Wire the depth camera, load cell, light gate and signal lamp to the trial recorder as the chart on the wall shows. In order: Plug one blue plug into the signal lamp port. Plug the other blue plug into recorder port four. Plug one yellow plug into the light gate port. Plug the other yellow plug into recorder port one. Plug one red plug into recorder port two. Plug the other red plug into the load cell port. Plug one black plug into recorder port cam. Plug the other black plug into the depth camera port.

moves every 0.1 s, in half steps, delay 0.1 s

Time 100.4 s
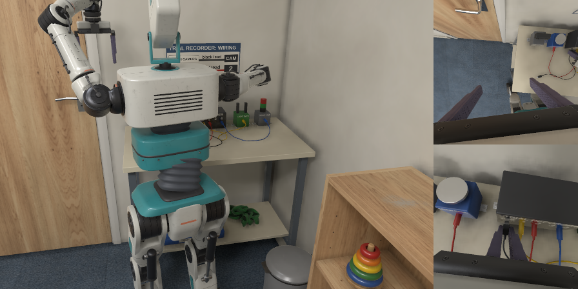C524 R474669682490589544598500522016e550588634 L370576621500600500590500543128e363526548

hold
hold
R499500504
R499500510
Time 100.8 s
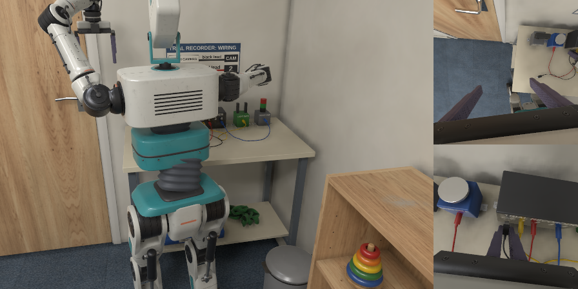C524 R474669681490589544598500522016e551588634 L370576621500600500590500543128e363526548

R497500511
R497498511
hold
R497500509
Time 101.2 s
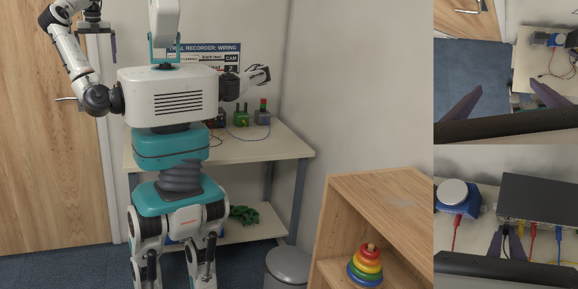C524 R474669682490590543598500522016e550588634 L370575620500600500590500543128e363526548

hold
hold
R496500516
R495498523
R494500527
